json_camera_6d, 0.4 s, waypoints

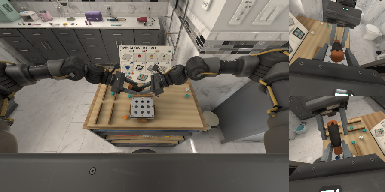R -15 -34 546, -84 31 45, 1 -82 58, 29. L -51 -43 534, 86 30 41, 0 81 -58, 56. Base. Head 0 54. Camera 645, 0 -58 -81
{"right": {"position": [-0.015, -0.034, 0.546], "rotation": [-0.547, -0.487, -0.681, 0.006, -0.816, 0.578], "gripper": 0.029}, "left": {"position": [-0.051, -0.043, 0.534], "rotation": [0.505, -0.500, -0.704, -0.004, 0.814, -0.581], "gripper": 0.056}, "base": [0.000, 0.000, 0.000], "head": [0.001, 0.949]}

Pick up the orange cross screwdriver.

{"right": {"position": [-0.015, -0.034, 0.546], "rotation": [-0.547, -0.487, -0.681, 0.006, -0.816, 0.578], "gripper": 0.000}, "left": {"position": [-0.051, -0.042, 0.534], "rotation": [0.498, -0.496, -0.711, -0.015, 0.815, -0.579], "gripper": 0.013}, "base": [0.000, 0.000, -0.001], "head": [0.004, 0.945]}
